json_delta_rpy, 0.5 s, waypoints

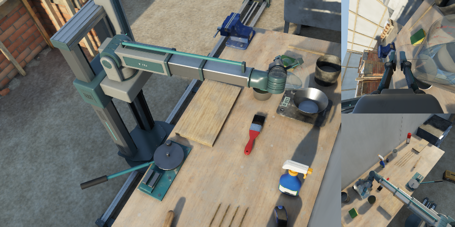R 779 245 1107, -21 90 -37, 62 -17 -77, 8. Camera 1028 -808 2161, -42 45 -78, 86 48 -18

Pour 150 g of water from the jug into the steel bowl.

{"arm": {"position": {"x": 8.8, "y": -2.6, "z": 8.7}, "rotation": {"roll": 1.7, "pitch": 4.8, "yaw": 0.1}, "grip": 0.00}}
